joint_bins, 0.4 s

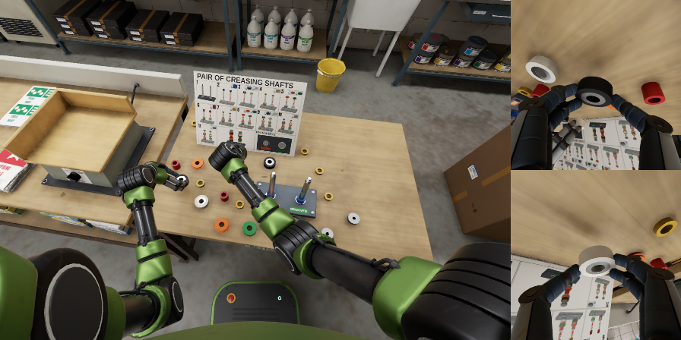R joints -37 24 71 -39 -74 -69, 632 117 72, 38 34 -86, -54 84 9, 41, tips 0 -29 144, 12 32 146, -12 26 146. L joints 21 -1 104 12 -60 -150, 542 305 68, 26 -44 -86, 76 64 -9, 41, tips 0 29 144, 12 -32 147, -12 -27 146. Torso joints 706. Base. Head 0 58. Camera 103 3 857, 52 0 -85, 0 -100 0

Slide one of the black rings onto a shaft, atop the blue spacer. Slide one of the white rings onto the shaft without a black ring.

152 106 198 159 116 56 53 128 128 128 128 128 128 128 128 128 89 120 167 97 100 172 53 128 128 128 128 128 128 128 128 128 128 128 128 128 128 128
